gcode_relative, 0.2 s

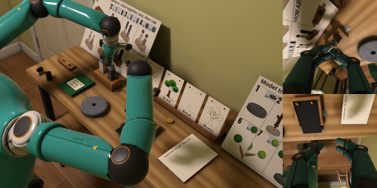R 390 -337 158, -1 0 -100, -1 -100 0, 32, tips 0 -25 146, 12 24 147, -12 24 147. L 562 19 152, 21 34 -92, -74 -56 -37, 0, tips 0 9 145, 12 -8 147, -12 -2 145. Base. Camera -109 -860 980, 51 53 -68, 72 -69 1

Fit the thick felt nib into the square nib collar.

T1 G91 G1 X0.0 Y0.0 Z0.0 A0.0 B0.0 C0.0 S32.7
T2 G91 G1 X0.0 Y-1.5 Z-1.2 A-0.5 B0.2 C0.0 S0.0
